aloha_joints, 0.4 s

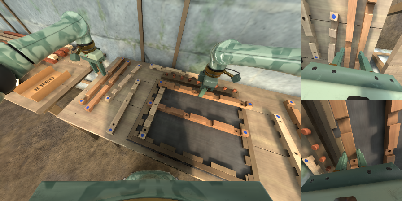R joints 108 49 -106 100 121 -95 10, 522 -262 56, -2 -2 -100, -93 36 1, 28. L joints 97 35 -80 67 122 -116 43, 629 276 103, 0 0 -100, 45 89 0, 44. Torso joints 242. Base. Head 0 54. Camera 182 0 454, 59 0 -81, 0 -100 0
[1.700, 0.618, -1.403, 1.167, 2.137, -2.023, 0.746, 0.40, 1.889, 0.847, -1.852, 1.738, 2.109, -1.657, 0.172, 0.25, 0.242, 0.000, 0.000, 0.000, 0.000, 0.943]

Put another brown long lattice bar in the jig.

[1.700, 0.618, -1.403, 1.167, 2.138, -2.023, 0.745, 0.40, 1.871, 0.809, -1.845, 1.699, 2.095, -1.641, 0.164, 0.00, 0.242, 0.000, 0.000, 0.000, -0.003, 0.945]
